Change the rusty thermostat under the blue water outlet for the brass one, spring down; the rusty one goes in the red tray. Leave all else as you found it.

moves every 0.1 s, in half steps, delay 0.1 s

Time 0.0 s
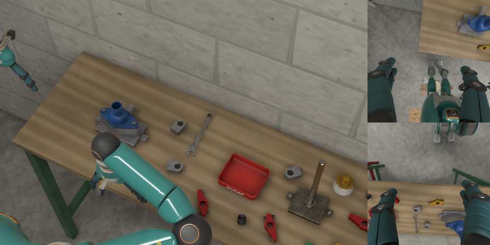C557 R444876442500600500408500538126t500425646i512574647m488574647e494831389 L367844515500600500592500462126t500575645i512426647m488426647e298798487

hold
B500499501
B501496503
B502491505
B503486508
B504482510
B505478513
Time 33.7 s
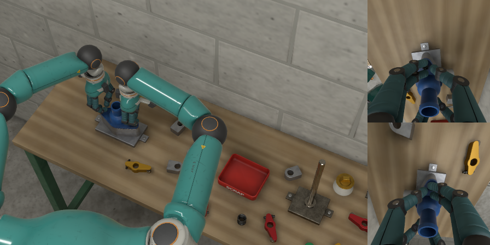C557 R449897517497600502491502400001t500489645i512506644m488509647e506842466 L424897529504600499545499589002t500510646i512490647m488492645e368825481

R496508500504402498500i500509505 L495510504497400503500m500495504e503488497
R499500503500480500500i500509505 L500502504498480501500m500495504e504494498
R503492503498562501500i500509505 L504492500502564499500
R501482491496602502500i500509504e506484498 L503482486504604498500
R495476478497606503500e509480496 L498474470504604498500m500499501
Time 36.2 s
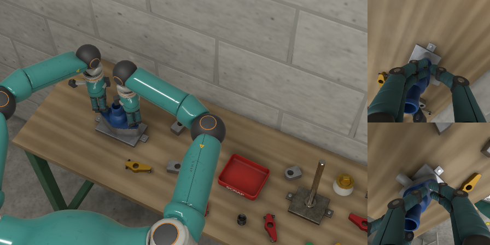C557 R448897516497600502539503408002t500489645i512508645m488509647e506841466 L424897529503600498498502600003t500510646i512490647m488491645e369824480

R510496502496602502500i500507503 L508494499504604498500
R510498498496614502500e507494497 L509496496504614498500
R510500498497618503500i500504501e506494499 L508498494504618498500m500502499
R508502499497618503500i500501500e509498496 L507502495504616498500m500503498
R507512495495614504500i500496498e506504499 L504512494503614497500
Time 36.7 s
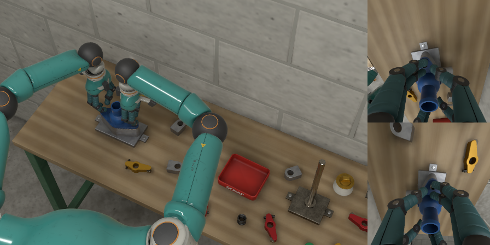C557 R450896517497600502446500416006t500489645i512515649m488509647e507840466 L426896529503600498581499558004t500510646i512490647m488488648e369826481

R505518496497596503500 L504516494503596497500
R498520501498520501500i500495497 L499520498500518500500
R494516507501436497500 L498518505498436501500
R493516509503394497500m500501500 L497518508496396502500
R493514509506382498500e493504503 L495518509496382502500e506492499
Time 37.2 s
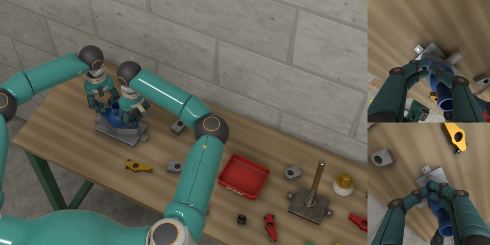C557 R450898516497600501432499426002t500489645i512510646m488507646e507842466 L426897529503600499590497543002t500510646i512490647m488493645e368827481

R492512508506380498500m500504501e493500503 L495516509496380502500m500496503
R492512506506380498500i500498501m500505501e493502503 L494516507496380502500
R491508504503384497500m500505502 L493512505496382502500m500495504
R490504502504402498500m500505502 L493508503497400503500
R495496504502478499500i500499501m500505502 L497500503499478503500m500496504
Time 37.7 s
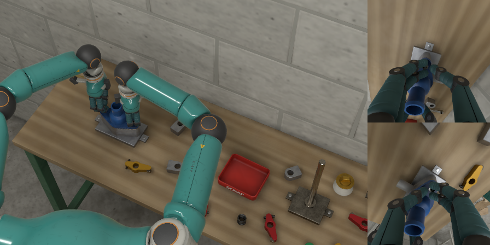C557 R449897516497600501532502405003t500489645i512510646m488508646e506841466 L424898529504600499506501600003t500510646i512491647m488491646e369824480

R502490504498560501500i500498501m500505502 L503490503502562499500m500498502
R506490504497604503500m500503501e506490498 L506490499503604497500m500499501
R509494501497616503500m500499500e509490496 L507492497504614498500
R510500498496618502500i500501499m500497499e507494497 L507498497504616498500m500501499
R509504496494616502500e509498496 L507504495504618498500m500502499
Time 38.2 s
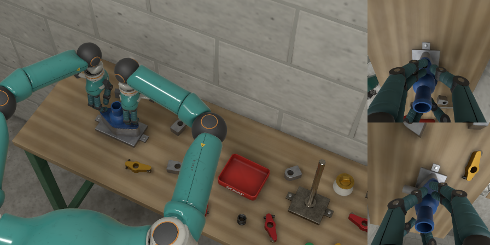C557 R450896517497600502466501406004t500489645i512508647m488512647e507840466 L425895529503600499566499575004t500510646i512490647m488488648e369826481

R507510497495614504500 L506512493504616498500m500502499
R505518496496596502500i500501500 L504516494503596497500m500501499
R499518498500518500500 L501518497500518500500
R497518503502436499500i500502502 L500520504496436502500
R496518506503394497500e493506503 L499518507496394502500e506496499
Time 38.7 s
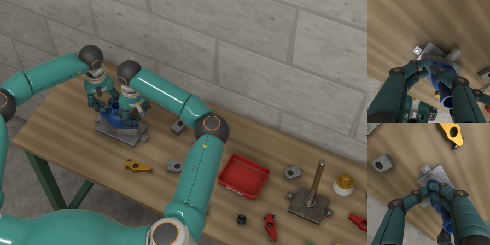C557 R450897516497600502419499441002t500489645i512506644m488510647e508841465 L426897528503600499597497524002t500510646i512490647m488492645e368828481

R494516507505384496500i500505504e491502504 L497518508496382502500m500497502e504490498
R494516507503380497500e493506503 L494516507496380502500
R493516505503380497500i500507505e493508503 L494516507496380502500m500497503
R494512502503382497500i500508505e494506502 L493512505496382502500m500496504
R494508502504400498500i500508505e498504501 L495508504497400503500
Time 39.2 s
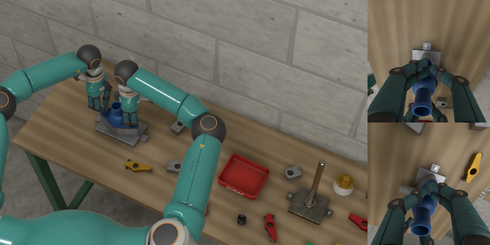C557 R449897516497600502513502401002t500489645i512506644m488510647e506840466 L424897529504600499525500597002t500510646i512490647m488492645e368824480

R499502503500480500500i500508505 L500500504499480503500m500496504
R503492503498564501500i500508504 L504492500502562499500
R501482491496604502500i500508504 L503482486504602498500
R495476478497606503500e511482495 L498474470504606498500
R494482481499566503500i500497498 L499480477502568499500m500501499
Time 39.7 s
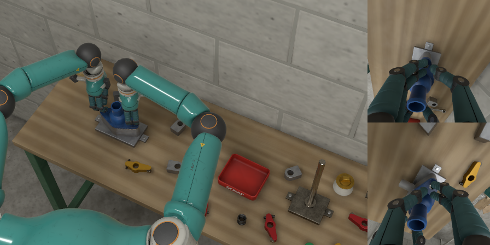C557 R448894515497600501488501401006t500489645i512515650m488510647e507839466 L424894528503600499548500588004t500510646i512490647m488488649e365822480

R497494493500524500500i500495497 L499494492500524500500m500502498
Ri500495497
R501502502
hold
hold
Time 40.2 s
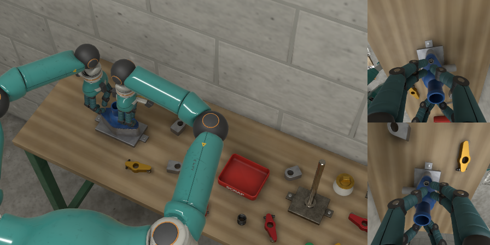C557 R448892514497600502468501405004t500489645i512510647m488510647e507838466 L424892526503600499565499576003t500510646i512490647m488490647e365822480

R512514512496546502500 L510514513502546499500
R521528524495594504500 L516528523501594497500
R520532516497612503500e508512499 L513532514501612497500
R510524502498598501500e507504497 L505524502504598498500
R501518497500520500500e502506499 L500518500502522499500
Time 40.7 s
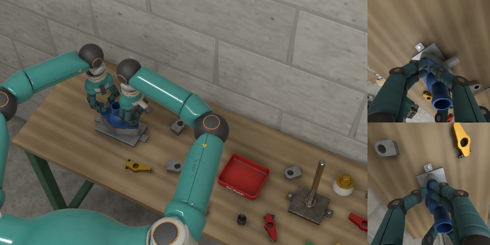C557 R451897517497600502417498444003t500489645i512509646m488510647e508840465 L426897528503600498598497522003t500510646i512490647m488491646e368828481

R497520503501436497500e494510502 L498518505498438501500
R498520505503394497500e494510502 L495518509497394503500
R496518506503382497500i500505504e493510503 L493514509497382503500m500494503
R496516506503380497500e493510503 L492514508496380502500m500493504
R495516504505380496500i500506505e494508502 L490514507496380502500m500492504
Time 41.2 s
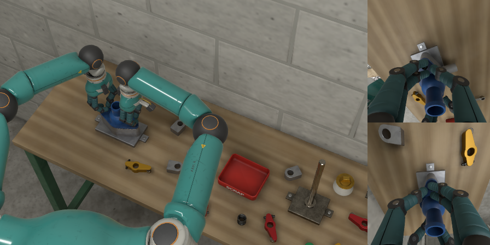C557 R449897517496600501470500405002t500489645i512506644m488510647e506840466 L425898529503600499564499577000t500510646i512491646m488495644e369827481

R494514502505384496500i500507505e496506502 L490510502495382504500m500491505
R496510502503402497500i500507505e498504501 L492506501497402503500m500490505e500482496
R501502502500478500500i500507505e502500499 L496498502498480501500i500498501m500490505e501488497
R507496506498560501500i500507505 L503490501500562500500m500489505
R510496504496604502500i500507504 L507490497502602499500
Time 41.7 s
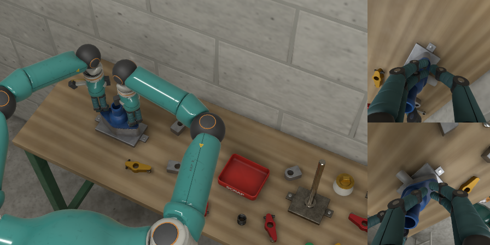C557 R448896517497600501529502404003t500489645i512509647m488510647e505840466 L424897530504600498509501600002t500510646i512491647m488492647e369824480

R511498500497616503500 L508496494504614498500m500491502
R509500496497616503500i500504501e508494499 L508500494504618498500m500496500
R509504496494616502500i500503500e509492496 L507502495504618498500m500504498
R507512495494614502500i500502499e507500497 L505510496503614497500m500507498
R505520496496596502500i500501499 L502518495503596497500m500506498
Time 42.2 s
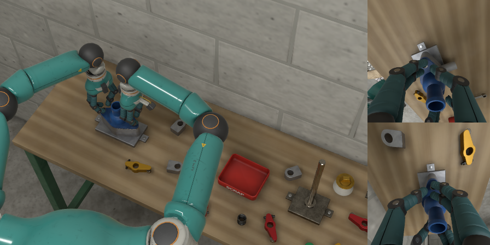C557 R451896517497600501429499429005t500489645i512512649m488510647e508839465 L426896529503600498592498539006t500510646i512490647m488485648e368827481

R500522500500518500500i500502500 L499520498500518500500m500504499
R498522505502436499500 L498522505498436501500
R497520508503394497500 L499520509496394502500
R495520509505384496500e491506504 L498520510496382502500e506494499
R494520507505380496500i500505504e493504503 L497518508496380502500
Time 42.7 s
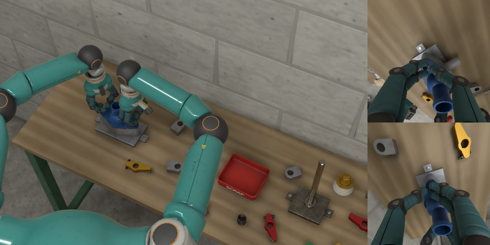C557 R450897516497600501450500414003t500489645i512509645m488510647e507840466 L425897529503600498579498561002t500510646i512490647m488492645e369827481

R493518505504380498500e494508502 L494518507496380502500
R493514503504384498500e496508502 L493514505496382502500m500498503
R494510502504400498500i500506505e498504501 L493508505497400503500m500497504
R500502504502478499500 L500500504498478501500
R505496507498562501500 L504494505502562499500m500496503
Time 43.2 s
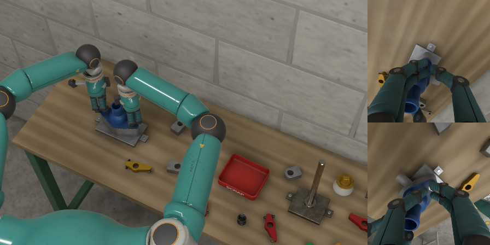C557 R448896516497600502541503409003t500489645i512509646m488510647e506840466 L424897529503600499497502600002t500510646i512490647m488492646e368824480

R509496505496602502500 L507494501504604498500
R509498501497614503500e509494496 L508496499504614498500i500501499
R508500499497618503500e509492496 L508498494504616498500m500500499
R508502499496618502500e507496497 L508502494503618497500
R507512497494614502500i500499499e509504496 L504512494503614497500m500501499
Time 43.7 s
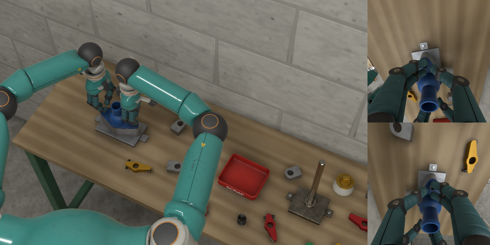C557 R450895517497600502446500416005t500489645i512513649m488510647e507839466 L426895529503600498581498558003t500510646i512491646m488489648e368827481

R505520496497596503500e508508499 L502520495504596498500m500501499
R502522499500518500500i500499499e504510498 L502518499502518499500
R498524505501436497500e494512502 L498520505496436502500
R497522508503394497500e491512504 L497520508494394502500m500498502
R497520508503382497500e493512503 L497518508496382502500m500497503
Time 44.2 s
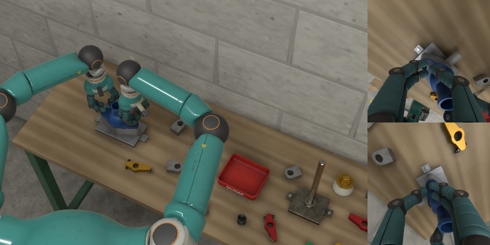C557 R450897516496600502432499426003t500489645i512508645m488510647e507840466 L425897529503600498590498543001t500510646i512491646m488493644e368828481

R496518506505380496500i500504503e493510503 L497516508497380503500m500495504
R493518505505380496500e494510502 L494516507496380502500
R495514504505384496500i500505504e496506502 L494514507496382502500m500495504
R496510502504402498500e500504500 L493510505496400502500m500495504
R500502504500480500500i500506505 L500500504499480503500
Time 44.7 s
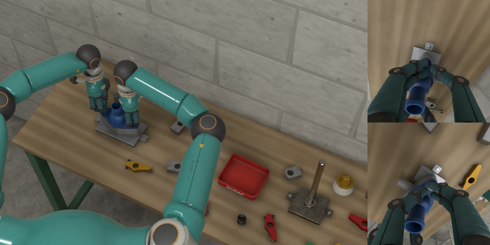C557 R448897516498600502532503405003t500489645i512508645m488510647e506840466 L424897529504600499506501600002t500510646i512491646m488492645e368824480

R504494505496562502500 L504492500503562501500m500495504
R501484493496604502500 L502482484504604498500
R495476478497606503500e513480495 L499474472504606498500m500498501
R494480481499568503500i500499499e509482496 L499480477502566499500m500502498
Ri500497497 L499494492500524500500m500503498
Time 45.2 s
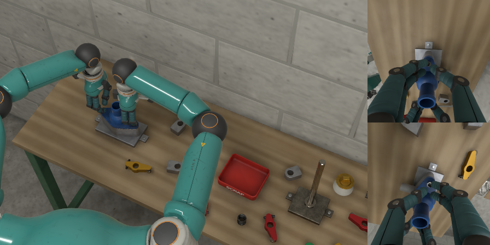C557 R448892514497600502473501404005t500489645i512513649m488510647e507837465 L424892526503600499561499579004t500510646i512491646m488487649e364823480

Lm500503498
Ri500498499
Lm500501499
hold
L502502499
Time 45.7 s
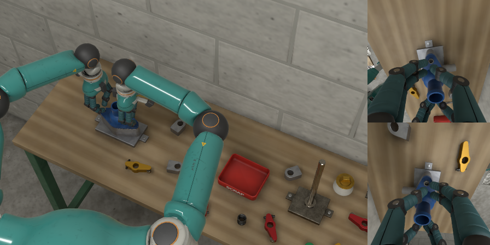C557 R448892514497600502469501405003t500489645i512510647m488510647e507837465 L424892526503600499565499576003t500510646i512491646m488491647e364823480

L502504499
hold
hold
hold
R512514512498548501500 L507514512502548499500
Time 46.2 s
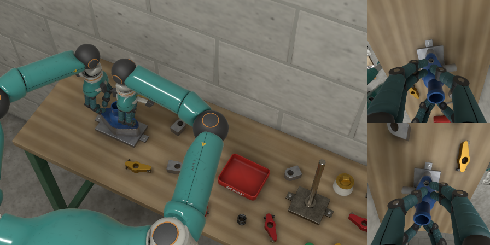C557 R448892514497600502469501405003t500489645i512509647m488510647e507837465 L424892526503600499565499576003t500510646i512491646m488491646e364823480

R522526521496596502500 L512526523503594497500e527526508
R519530514496612502500 L511530515501610497500e519526505
R510524502496598502500 L505522502504598498500e504522505
R502520499500520500500 L500518500502522499500
R498520505502436499500i500503501 L498520505498438501500
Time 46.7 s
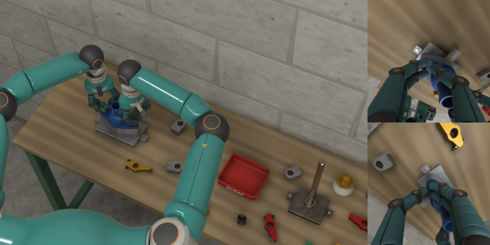C557 R451897516497600502415498447002t500489645i512506645m488510647e508839465 L426897528504600499598497517002t500510646i512491646m488493645e368828481

R497520508503394497500i500504502e493508503 L497518508496394502500m500497503
R497518508505382496500i500505503e493504503 L497518508495382504500m500495504
R496516506505380496500i500507504e493506503 L494518507495380504500
R495516504503380497500i500507505e494508502 L494516507496380502500m500494505
R494514502503384497500i500508505e496506502 L493514505496384502500m500494505
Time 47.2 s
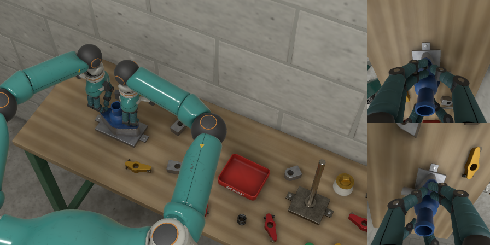C557 R449897516497600502503502400002t500489645i512506644m488510647e506840466 L425897529504600499535500594001t500510646i512491646m488494645e368826481

R494508502504402498500i500508506 L493508503497402503500m500493505
R500500504502478499500i500509506 L498498501499478503500i500499501m500491505
R506496504498560501500i500508505 L502490499502560499500m500492503
R510496502496602502500 L506490498504604498500i500498501
R511498500497616503500e506492499 L506494498504616498500
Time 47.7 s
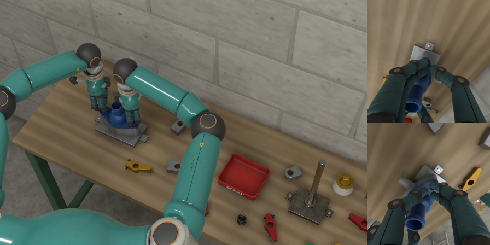C557 R449896517497600502499502400004t500489645i512511648m488510647e506839466 L425896530504600499539500592005t500510646i512491647m488487649e368825481

R510500498497618503500e509490496 L507500495504618498500i500499500m500500499e503506503
R508504499494618502500i500503501e506496498 L507502495504618498500i500501500m500504498
R507512495494614502500i500501500e507504497 L507508495504614498500i500501500m500505498
R504520494496596502500i500499499e511508495 L504520494502596499500
R500524500500518500500e504510498 L502520499500518500500m500502499
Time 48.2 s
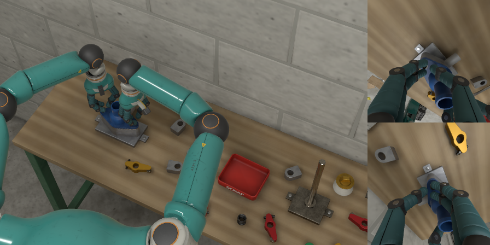C557 R451896516497600502413498451004t500489645i512510647m488510647e508838465 L426896528503600499599497514003t500510646i512491647m488490647e368828481

R498524505502436499500i500502501e496512502 L500522504498436501500
R498522510503394497500e493514503 L499520507496394502500
R498522510505382496500e493512503 L498518510496384502500m500498502
R494520507505380496500e493510503 L497518508496380502500m500497503
R493518505505380496500i500505504e494510502 L494516507496380502500m500496504
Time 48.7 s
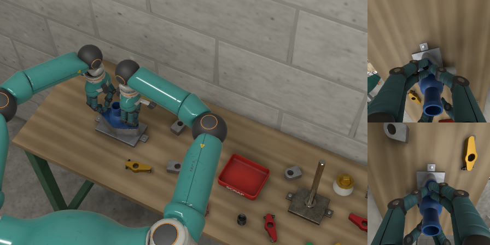C557 R449897516497600502481501402002t500489645i512508645m488510647e506839466 L425897529503600499555499584002t500510646i512491647m488493644e368826481

R493516505504384498500e496508502 L493514505496382502500
R495510504504402498500i500506505 L493508505496400502500m500495505
R500502504502478499500i500506505 L500500504498478501500
R505496507498560501500i500506504 L504494505503562501500m500495504
R509498505497604503500 L507496501504604498500
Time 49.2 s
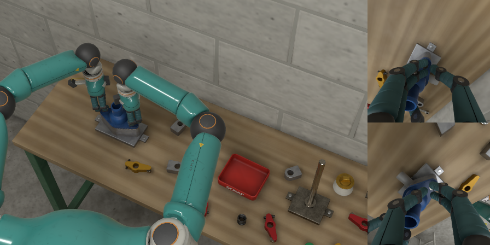C557 R448896517497600502520502402003t500489645i512510648m488510647e505839466 L424896530503600498519501598003t500510646i512491647m488491648e368825481

R511500500497616503500e506494499 L508498499504614498500
R510500498496618502500e507490497 L508500494504616498500m500498500
R508502499496618502500i500503501e507494497 L508502494504618498500
R507512495495614504500e511502495 L504510494503614497500m500500499
R505520496497596503500i500501499 L504520494503596497500m500502498
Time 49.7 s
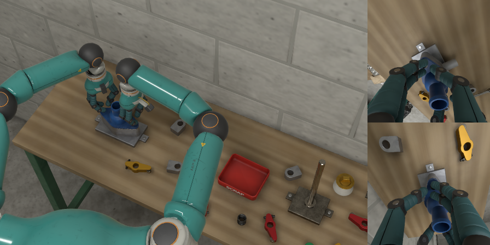C557 R451896517497600502422499437004t500489645i512511648m488510647e508838465 L426896529503600498595497530004t500510646i512491647m488489648e368828481

R500524500498518501500i500502500 L500522500500518500500m500502499
R497524503501436497500i500503501 L498522505496436502500m500501500
R497522508503394497500 L499522507496394502500
R497520508505382496500i500505503e493508503 L498520510496382502500m500498502e502492499
R494520507505380496500i500506504e493504503 L495518509496380502500
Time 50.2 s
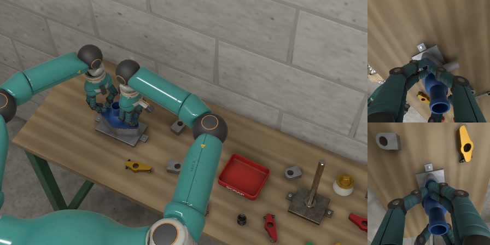C557 R449897516497600502459500409002t500489645i512507644m488510647e507839466 L425897529503600498572499570002t500510646i512491647m488493644e368827481

R493518505505380496500e493508503 L494518507497380503500m500496503
R495514504503384497500i500507505e496508502 L493514505497384503500m500496504
R495510504504402498500e500504500 L493510505496402502500m500495504
R500502504500480500500i500507505 L500502504498480501500m500495504
R503494503498562501500 L503492503502562499500m500495504
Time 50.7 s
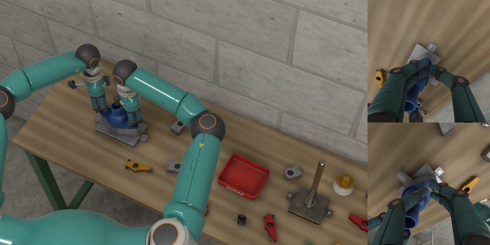C557 R448896517497600502535503406003t500489645i512509647m488510647e505839466 L424896530504600498502502600002t500510646i512491647m488491646e368824480

R501484491496602502500i500506503 L503482486504602498500
R495476478497606503500i500505502e511482495 L498474470504606498500
R495482483499568503500i500498498 L499480477502568499500m500502499
R499494492498524501500i500496497 Lm500503498
R500502500i500496497
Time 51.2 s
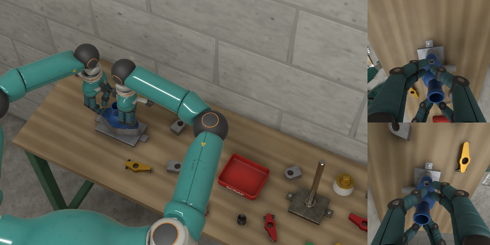C557 R448892513497600502469501405005t500489645i512512648m488510647e507836465 L424892525503600498565499576003t500510646i512491647m488489648e364823480

Ri500498499 L500504500500500500500
hold
hold
R512514512498548501500 L508512514502546499500
R521528524496596502500 L515524526501594497500
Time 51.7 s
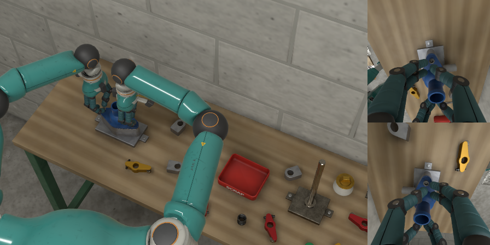C557 R449893515497600501456500410004t500489645i512510647m488510647e507837465 L424893527503600499574498567003t500510646i512491647m488490647e365824480

R520532516496612502500e504510500 L513530516501612497500
R510524502496596502500e507504497 L507524501504598498500
R502518499500520500500e502508499 L499518498502520499500
R497520503504438498500e498512501 L497520503498436501500
R496520506503394497500e494510502 L497520508496396502500
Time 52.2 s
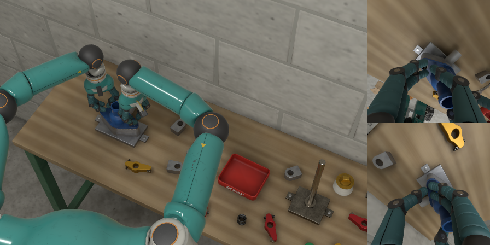C557 R450897516497600502425499434002t500489645i512507644m488510647e507838465 L426897529504600498594497534001t500510646i512491647m488494645e368829481

R496518506503382497500i500504503e493510503 L497518508496384502500m500496503
R494518507505380496500i500505504e493510503 L494518507495380504500m500495503
R494518507505380496500e494510502 L494516507495380504500
R495514504503382497500i500505505e496508502 L493514505497382503500m500494504
R495510504504400498500i500505505e500506500 L493510505498400501500m500494504
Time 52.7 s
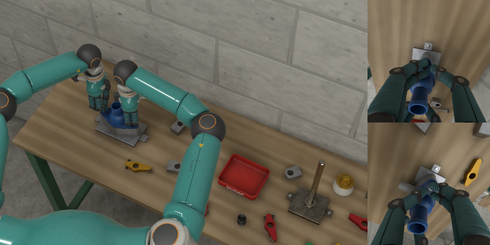C557 R448896516498600502523502403003t500489645i512508645m488510647e505839466 L424897529503600499515501599002t500510646i512491647m488492645e368826481

R501502506501480502500i500505505e504500498 L498500505500478500500
R506496504499564503500 L503490503502562499500
R502486490496604502500 L507490501502604499500
R495476478496604502500e509482496 L506492499504614498500e506502499
R495480483498566501500i500499498 L505498496506618498500
